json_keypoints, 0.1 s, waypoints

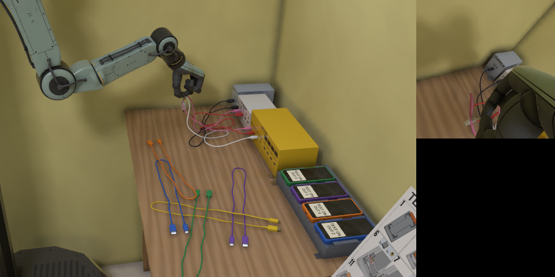R 576 171 127, -4 2 -100, 87 48 -2, 0, tips 23 48 130, 26 63 132, 8 54 76, -13 51 68. Base. Camera 269 -1333 830, 22 84 -49, 97 -23 5
{"arm": {"points": [581.3, 168.0, 246.4, 567.7, 166.1, 126.8, 585.2, 175.8, 126.3], "thumb": [22.7, 48.1, 129.5], "index": [25.6, 62.6, 131.8], "middle": [7.8, 53.8, 75.9], "ring": [-13.3, 51.3, 67.7]}, "base": [0.0, 0.0, 0.000]}

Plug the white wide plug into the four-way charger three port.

{"arm": {"points": [596.2, 171.9, 246.3, 584.7, 163.7, 126.7, 595.6, 181.1, 126.2], "thumb": [24.2, 64.2, 119.6], "index": [28.2, 46.8, 120.9], "middle": [7.8, 53.3, 76.4], "ring": [-13.3, 50.7, 67.9]}, "base": [0.4, 0.0, 0.000]}
